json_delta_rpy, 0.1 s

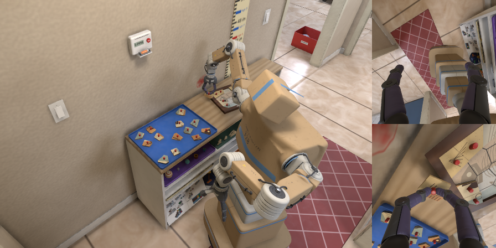R 48 -719 76, 0 0 -100, -89 46 1, 6, tips 0 -13 145, 0 10 146. L 369 163 182, 1 0 -100, 0 -100 0, 126, tips 0 75 146, 0 -74 147. Base. Camera 707 693 1286, -23 -67 -70, -95 31 1

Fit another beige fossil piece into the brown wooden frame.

{"right": {"position": {"x": -11.7, "y": -3.1, "z": -0.4}, "rotation": {"roll": -0.3, "pitch": 0.1, "yaw": 3.8}, "grip": 0.00}}
